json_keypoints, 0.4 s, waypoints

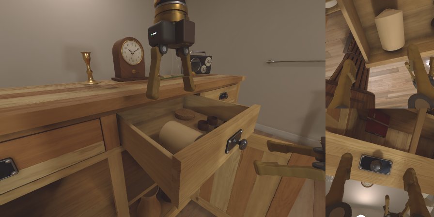R 441 -220 382, 64 65 -40, -71 70 0, 100. L 459 7 533, -6 -6 -100, 71 -70 0, 100. Camera 180 8 587, 94 8 -33, 8 -100 0
{"right": {"points": [364.4, -298.7, 430.8, 484.0, -262.5, 382.0, 398.8, -178.4, 382.6]}, "left": {"points": [465.6, 13.6, 653.0, 501.2, -35.3, 533.2, 415.8, 49.0, 533.6]}}

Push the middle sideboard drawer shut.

{"right": {"points": [372.3, -289.9, 430.8, 492.0, -254.0, 382.2, 407.0, -169.7, 382.5]}, "left": {"points": [466.1, 13.5, 652.7, 501.2, -35.2, 532.7, 415.8, 49.1, 533.5]}}
